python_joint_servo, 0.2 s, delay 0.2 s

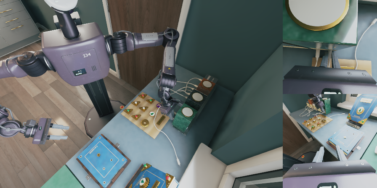R joints 83 98 -92 131 -38 30 -121, 382 -193 167, 22 79 -57, 96 -27 0, 40. L joints 97 77 -112 113 -63 -26 -32, 481 394 48, 39 20 -90, 45 -89 -1, 11. Torso joints 676. Base. Camera 769 46 835, -54 25 -80, 41 91 0
right.servo_j([1.450, 1.712, -1.604, 2.284, -0.670, 0.520, -2.120])
right.gripper.move(0.040)
left.servo_j([1.697, 1.347, -1.951, 1.967, -1.091, -0.462, -0.566])
left.gripper.move(0.011)
torso.move(0.676)
base.move(0.000, 0.000, 0.000)

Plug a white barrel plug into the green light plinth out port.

right.servo_j([1.450, 1.718, -1.603, 2.289, -0.670, 0.521, -2.121])
left.servo_j([1.688, 1.375, -1.950, 2.012, -1.072, -0.512, -0.556])
left.gripper.move(0.000)
base.move(0.001, 0.000, -0.001)
